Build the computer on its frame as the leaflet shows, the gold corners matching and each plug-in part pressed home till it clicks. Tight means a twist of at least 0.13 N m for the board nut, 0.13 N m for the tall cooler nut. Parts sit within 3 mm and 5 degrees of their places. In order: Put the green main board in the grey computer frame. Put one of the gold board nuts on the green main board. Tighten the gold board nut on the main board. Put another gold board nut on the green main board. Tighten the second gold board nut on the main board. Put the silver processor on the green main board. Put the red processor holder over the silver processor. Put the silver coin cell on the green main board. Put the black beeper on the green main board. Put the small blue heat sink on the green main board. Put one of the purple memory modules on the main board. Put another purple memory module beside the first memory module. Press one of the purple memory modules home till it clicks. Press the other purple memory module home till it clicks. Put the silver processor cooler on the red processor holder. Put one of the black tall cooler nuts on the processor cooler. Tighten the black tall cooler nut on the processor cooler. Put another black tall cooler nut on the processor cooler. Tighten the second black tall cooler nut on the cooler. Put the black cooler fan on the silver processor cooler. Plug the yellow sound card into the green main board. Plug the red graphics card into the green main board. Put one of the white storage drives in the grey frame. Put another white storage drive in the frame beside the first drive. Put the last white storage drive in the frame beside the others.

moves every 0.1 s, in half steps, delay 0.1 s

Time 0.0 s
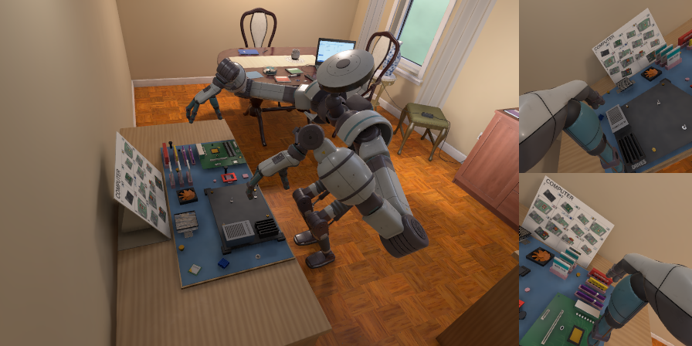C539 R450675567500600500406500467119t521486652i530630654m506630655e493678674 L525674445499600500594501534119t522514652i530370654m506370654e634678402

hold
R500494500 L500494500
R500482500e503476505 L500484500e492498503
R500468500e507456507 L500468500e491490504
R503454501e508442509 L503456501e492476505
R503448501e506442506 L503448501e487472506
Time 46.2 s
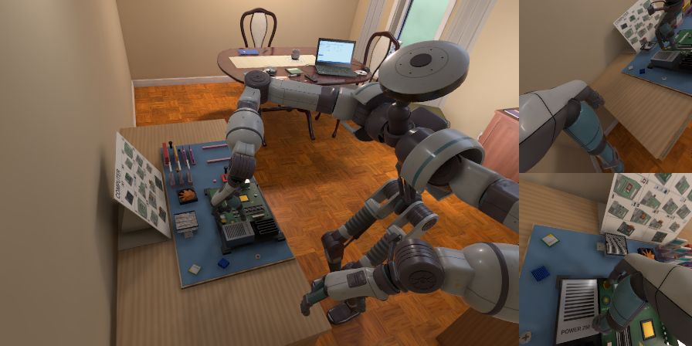C539 R492716446536593491409537519053t521510654i520612654m509554593e510627558 L564676341500600499600500499119t522514652i530370654m506370654e702611318

R505492523i500491501e506490520
R482488516i500493500e504488514
R451492494i501501500e497494488
R450496463i501503500e489500457
R484502439i501504500e485504436
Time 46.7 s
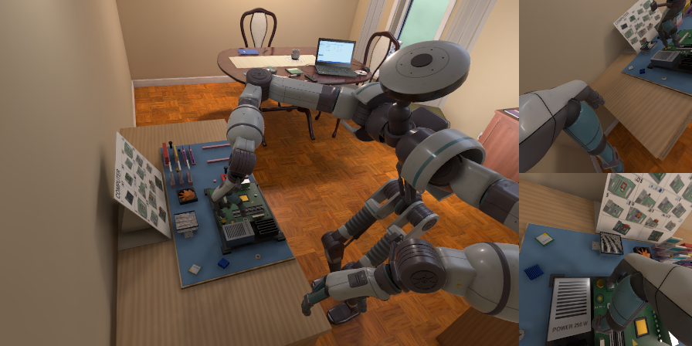C539 R488714447537593491410538520048t521510654i521603655m509554593e510625557 L565676341500600499600500500119t522514652i530370654m506370654e702611318

R520506442e489504450
R536510479e496504483
R529508512
R512506526
R500502522
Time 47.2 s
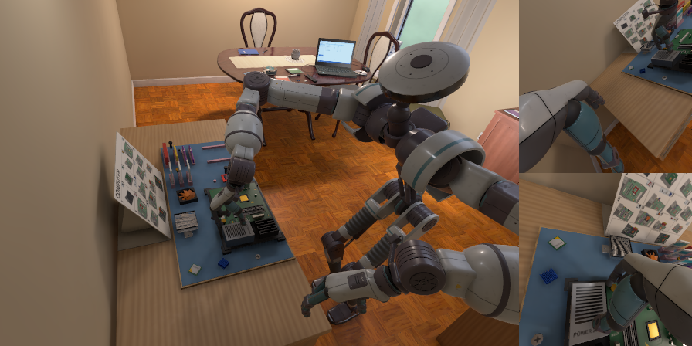C539 R492716440536593491409537519050t521510654i523607655m509554593e509626552 L565677340500600499600500500119t522514652i530370654m506370654e702611318

R498504523
R504502524
R511502524i496496500
R515502519i496492500
R519502514i497490501
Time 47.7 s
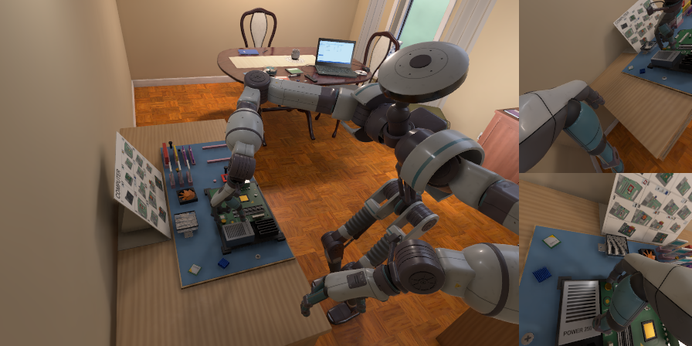C539 R492716445536593491409537519053t521510654i521613654m509554593e510626557 L564677341500600499600500499119t522514652i530370654m506370654e702611318

R517500508i499489501
Ri500489501
Ri500491500
Ri501492500
hold
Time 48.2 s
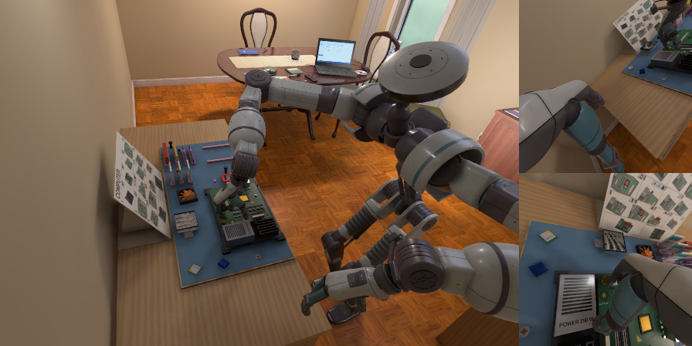C539 R494716447536593491410537521049t521510654i520605655m509554593e510626558 L565677341500600499600500500119t522514652i530370654m506370654e702611318

hold
R500496507
R496492519i501496500
R471490507i501498499e503490508
R442492480i501504500e495492477
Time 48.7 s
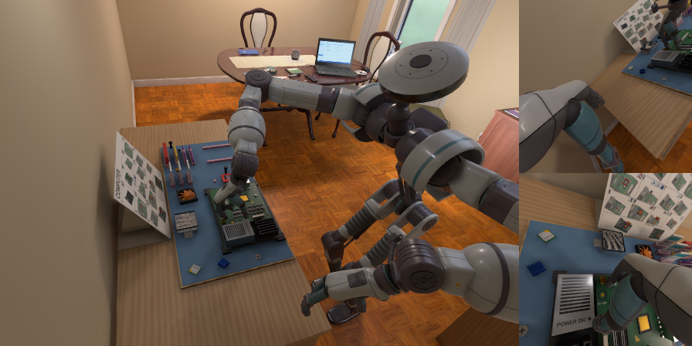C539 R493715449537593491410538520047t521510654i521600655m509554593e510626560 L565677341500600499600500500119t522514652i530370654m506370654e702611318

R459498451i500506500e488498448
R503506434e486506438
R531510456e491506460
R536510496i500501500
R521506522
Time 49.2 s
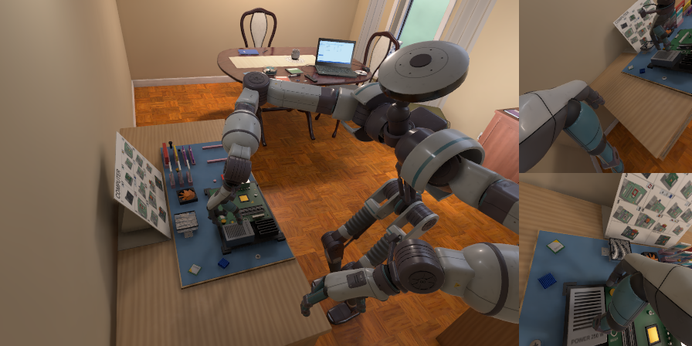C539 R490716438537593492410538520049t521510654i521606655m509554593e508626551 L565677340500600499600500500119t522514652i530370654m506370654e702612318

R505502523
R500504522
R501504523
R505504526
R510504527
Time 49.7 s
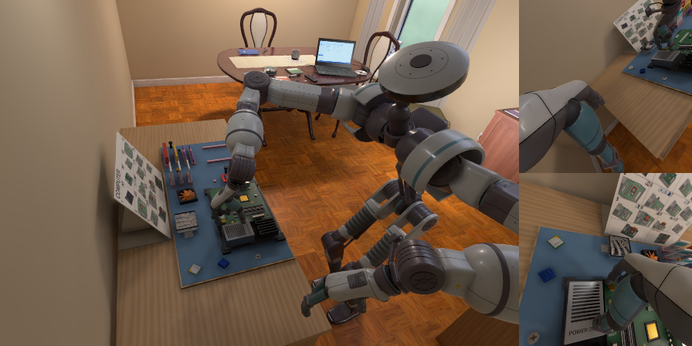C539 R491716442536593491409537518052t521510654i525611655m509554593e509627555 L564677340500600499600500500119t522514652i530370654m506370654e702611318

R517502522i495492500
R520500516i497489500
R513496516i499489501
R500492522i500491500e506490520
R469490508i500498500e501488502
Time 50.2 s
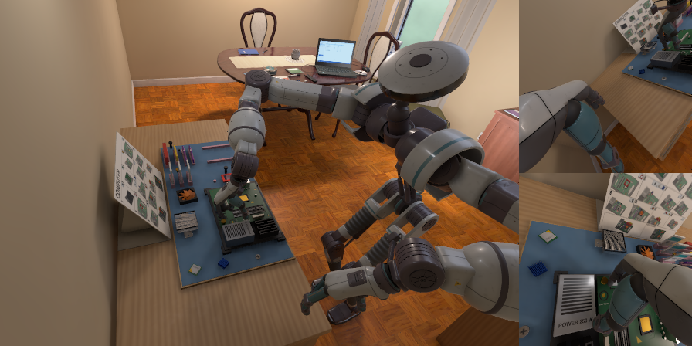C539 R494716448536593491409537520048t521510653i520604655m509554593e510626560 L565677341500600499600500500119t522514652i530370654m506370654e702611318

R441492483i501503500e494496476
R461498451e488502448
R503506434i501503500e486504438
R531508456
R536512496i500501500
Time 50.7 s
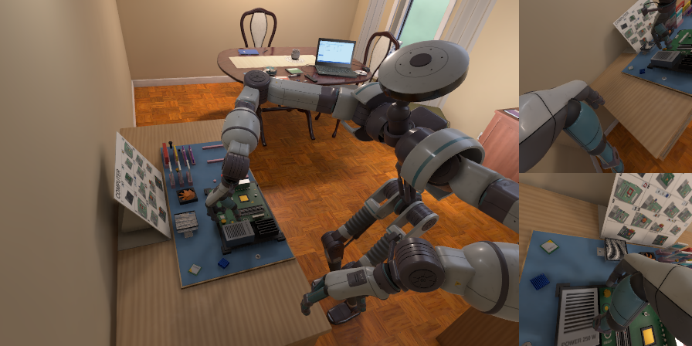C539 R488715439537592491410538520049t521510654i521605655m509554593e508626550 L564677341500600499600500500119t522514652i530370654m506370654e702612318

R520504520
R505504523
R500506522
R501506523
R506504524
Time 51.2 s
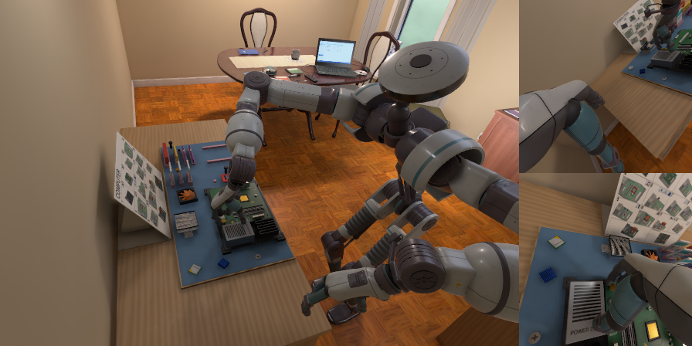C539 R491716441536593491409537518051t521510654i525609655m509554593e509627554 L565677340500600499600500500119t522514652i530370654m506370654e702611318

R511502524i496495500
R517502520i496491500
R519500514i497489500
R514496517i499489501
R501490523i500490501e507488522
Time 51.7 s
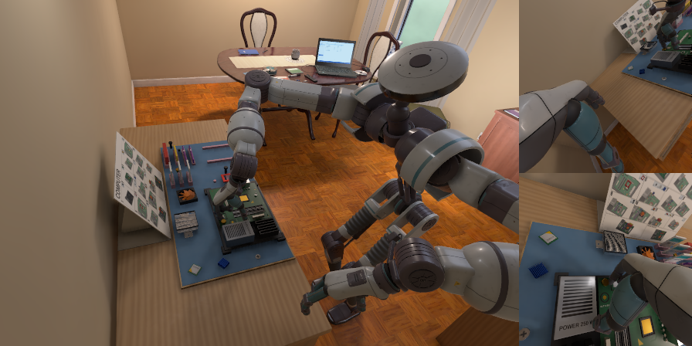C539 R494717447536593491409537520050t521510653i520608654m509554593e510627559 L564676341500600499600500499119t522514652i530370654m506370654e702611318

R471490507i500494500e501488502
R442492480i501502500e494496476
R461500451i501505500e487504447
R500502433e487504439
R531510456e492504462
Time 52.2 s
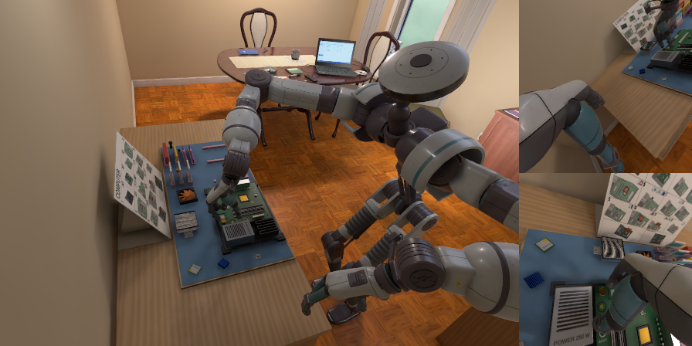C539 R487715443537592491410538520049t521510654i521604655m509554593e508626552 L564676341500600499600500500119t522514652i530370654m506370654e702611318

R536510496
R521508522
R504502524
R500504522i498500499
R501504523
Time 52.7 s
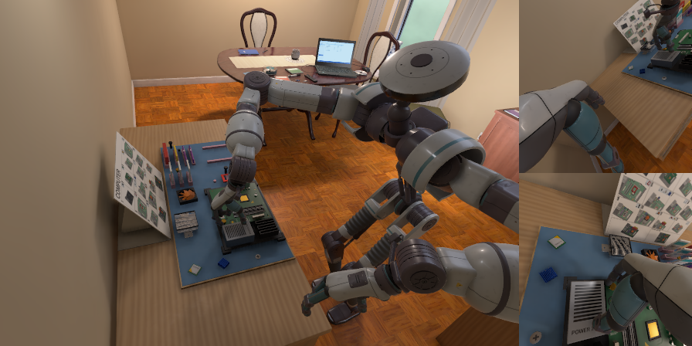C539 R492716441536593491409537518049t521510654i525606655m509554593e509626553 L565677341500600499600500500119t522514652i530370654m506370654e702611318

R505504526
R510502527
R516502521i495493500
R520502513i496490501
R515500505i498489501
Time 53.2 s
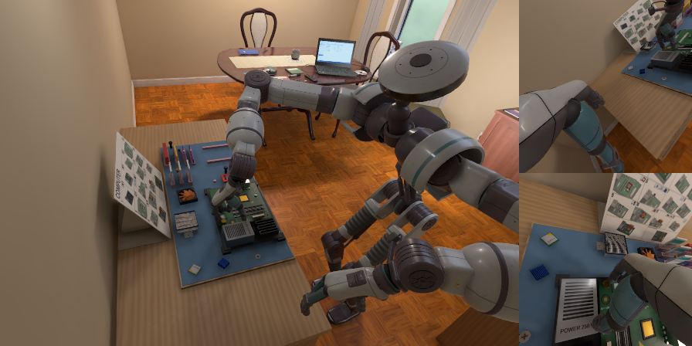C539 R493717446536593491409537520052t521510654i519611654m509554593e510627558 L564676341500600499600500499119t522514652i530370654m506370654e702611318

Ri500491501
hold
Ri500494500
R502500496
R500496507
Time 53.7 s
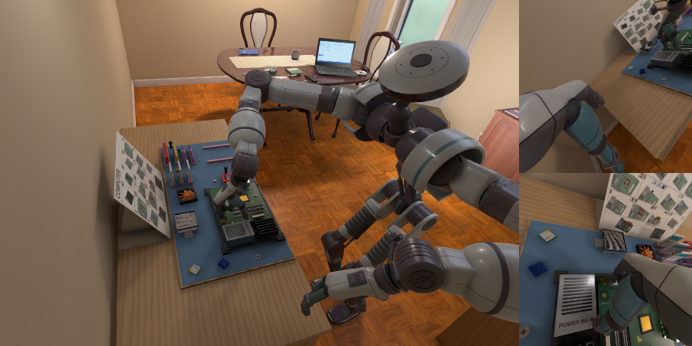C539 R494717447537593491410538521049t521510654i520604655m509554593e510626558 L565676341500600499600500500119t522514652i530370654m506370654e702611318

R496490519i501497500
R470488505e502490506
R442494480i501503500e494492476
R459500451i500505500e487498447
R501504435i500504500e487504439
